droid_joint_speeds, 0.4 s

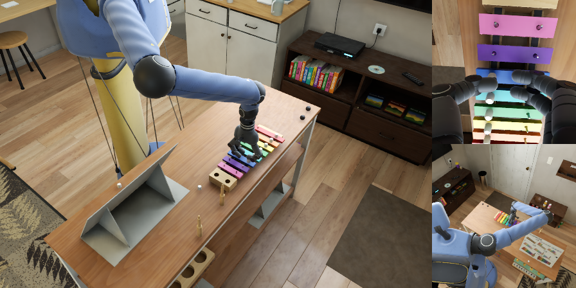R joints 84 60 -113 105 -63 -12 -19, 647 -436 59, 1 -1 -100, -89 46 -2, 20, tips 0 -21 155, 15 21 160, -15 22 160. Torso joints 862. Base. Camera 701 -1465 1131, -13 71 -70, 98 18 1

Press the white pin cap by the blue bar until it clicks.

[0.10, 0.11, 0.04, 0.18, -0.13, 0.02, 0.01, 0.84, 0.000, -0.002, 0.004, 0.000, 0.000, 0.000, 0.000, 0.000, 0.000, 0.001, 0.000, 0.000, 0.000]
